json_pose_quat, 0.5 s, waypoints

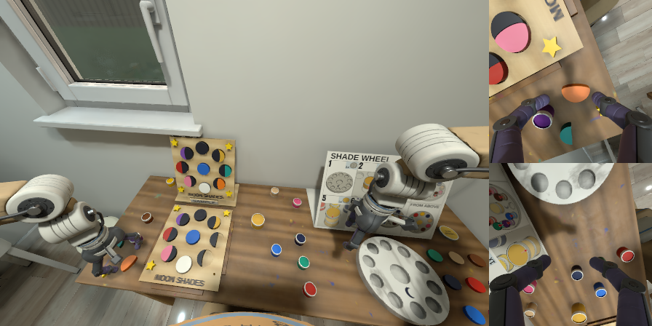R 306 -299 147, 0 0 -100, -87 49 0, 52, tips 0 -35 146, 0 34 147. L 265 376 54, 0 -1 -100, -86 51 -1, 57, tips 0 37 146, 0 -37 146. Base. Camera 99 2 622, 73 1 -69, 1 -100 0
{"right": {"position": [0.306, -0.299, 0.147], "rotation": [0.001, 0.504, -0.864, -0.001], "gripper": 0.052, "thumb": [0.000, -0.035, 0.146], "index": [0.000, 0.034, 0.147]}, "left": {"position": [0.265, 0.376, 0.054], "rotation": [0.000, 0.497, -0.868, 0.004], "gripper": 0.057, "thumb": [0.000, 0.037, 0.146], "index": [0.000, -0.037, 0.146]}, "base": [0.000, 0.000, 0.000]}

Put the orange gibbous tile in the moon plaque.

{"right": {"position": [0.307, -0.299, 0.146], "gripper": 0.053}, "left": {"position": [0.260, 0.386, 0.047], "rotation": [-0.001, 0.491, -0.871, 0.001], "gripper": 0.058, "thumb": [0.000, 0.038, 0.146]}}
